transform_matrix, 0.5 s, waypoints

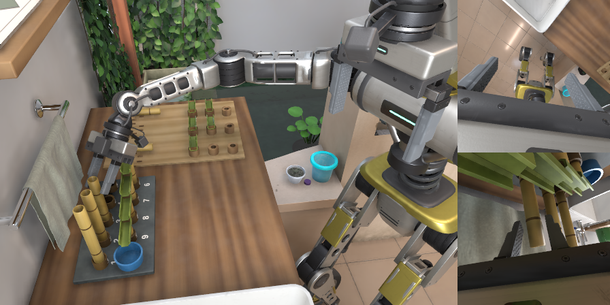R 682 -359 141, 62 36 -70, -50 87 0, 37. L 389 109 480, 0 0 -100, 0 -100 0, 110. Base. Camera 737 333 748, -40 -66 -64, -85 53 -2
right matrix: -0.606 -0.500 0.619 0.682 -0.350 0.866 0.357 -0.359 -0.715 -0.001 -0.700 0.141; gripper: 0.037
left matrix: 1.000 0.001 0.001 0.389 0.001 -1.000 0.000 0.109 0.001 0.000 -1.000 0.480; gripper: 0.110
base: 0.000 0.000 0.000

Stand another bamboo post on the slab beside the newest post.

right matrix: -0.581 -0.719 0.381 0.603 -0.602 0.695 0.394 -0.402 -0.548 0.000 -0.836 0.190
